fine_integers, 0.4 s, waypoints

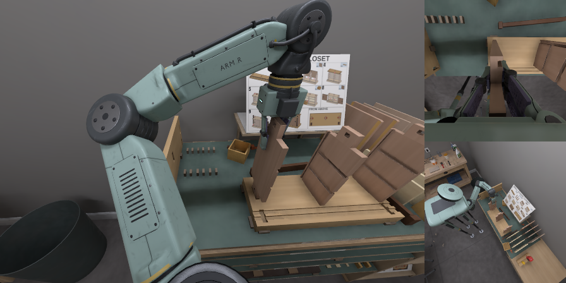R 542 -177 270, -2 -2 -100, 0 -100 2, 14. Base. Camera 243 -5 509, 80 -4 -60, -6 -100 0
54183,-17689,27025,31186,64,-371,1357,0,0,0

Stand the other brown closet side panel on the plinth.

54126,-17665,25995,31180,-67,-540,0,32,50,-1
